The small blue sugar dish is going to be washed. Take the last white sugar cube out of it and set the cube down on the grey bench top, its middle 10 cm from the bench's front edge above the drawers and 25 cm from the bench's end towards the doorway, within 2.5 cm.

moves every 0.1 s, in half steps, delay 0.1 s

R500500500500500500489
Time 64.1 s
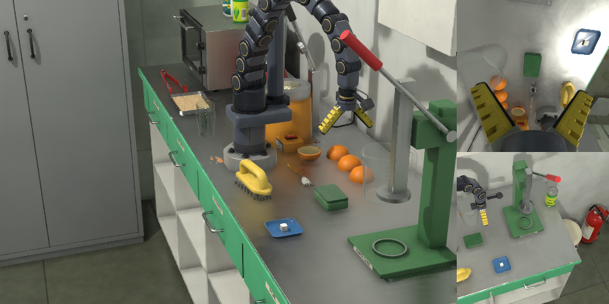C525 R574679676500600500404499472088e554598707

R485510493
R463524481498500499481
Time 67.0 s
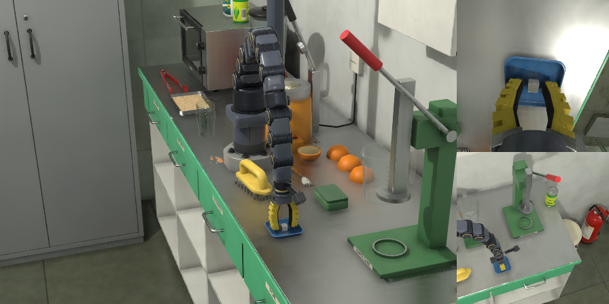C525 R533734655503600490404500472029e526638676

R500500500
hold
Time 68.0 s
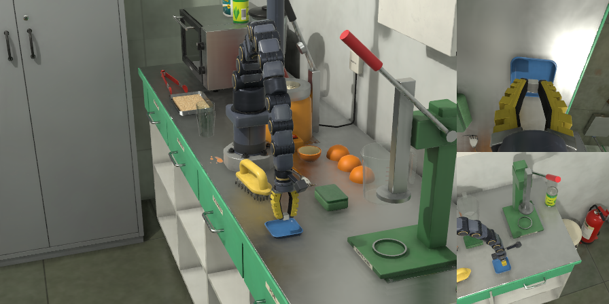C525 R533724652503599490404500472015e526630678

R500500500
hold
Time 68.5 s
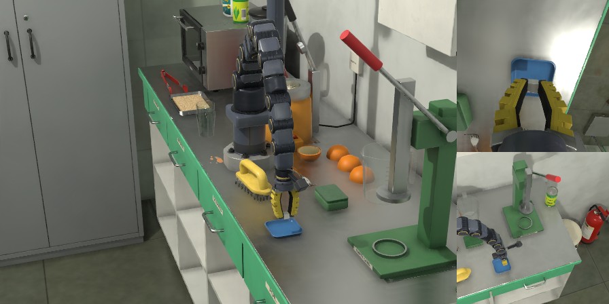C525 R533724652503599490404500472015e526630678

R512496434
R516496413
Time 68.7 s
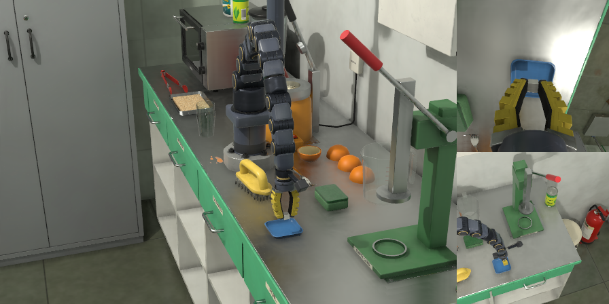C525 R534724649503599490404500472015e526630677

R517496407
R516494408499500502500
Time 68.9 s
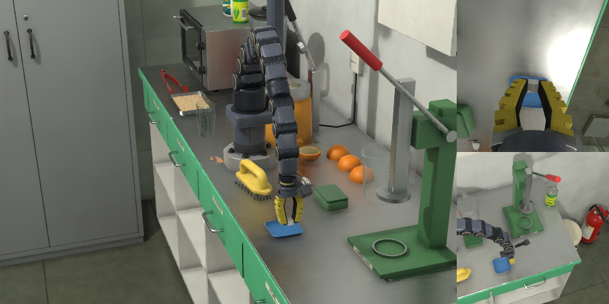C525 R536723640503599490404500471015e528633673

R515496414
R514508423e512556463
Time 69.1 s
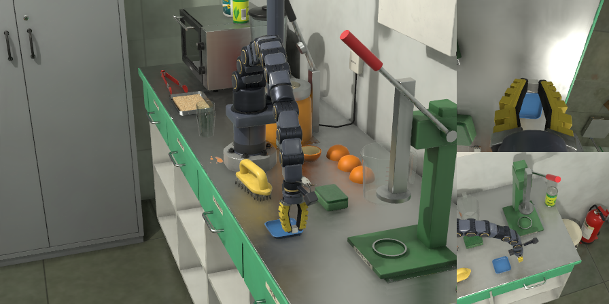C525 R538723630503599490404500471015e530638669

R512526434e504572464
R510542452e500580474
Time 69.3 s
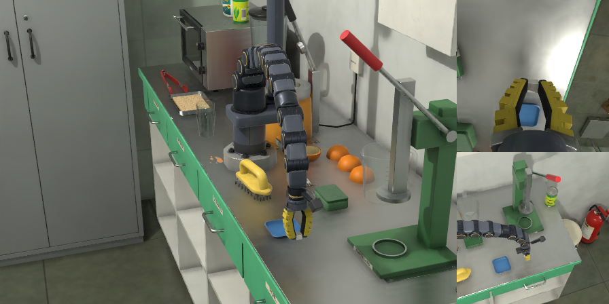C525 R540723621503599490404500471015e532644665

R504550472
R500548488
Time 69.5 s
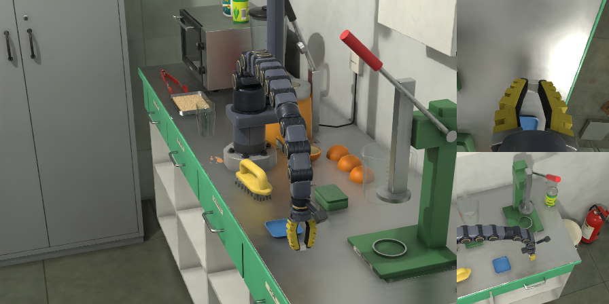C525 R541727615503599490404500471015e532652662

R500534496
R500522500
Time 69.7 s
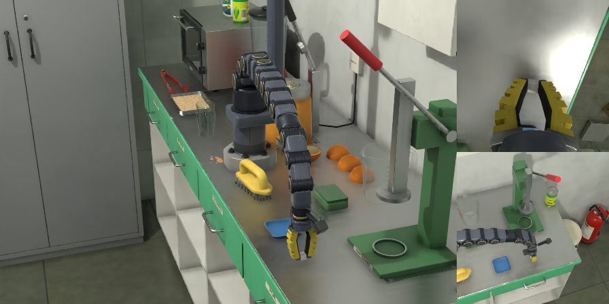C525 R541733614503599490404500471015e532659661

hold
hold
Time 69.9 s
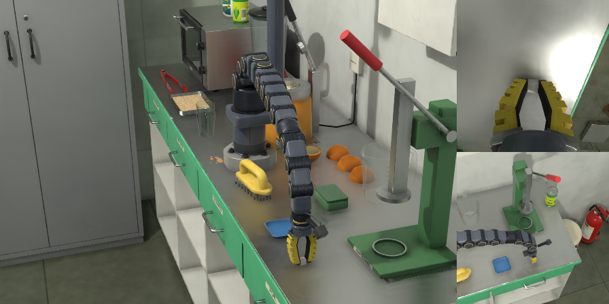C525 R542735614503599490404500471015e532661661

hold
R498500499500500500518
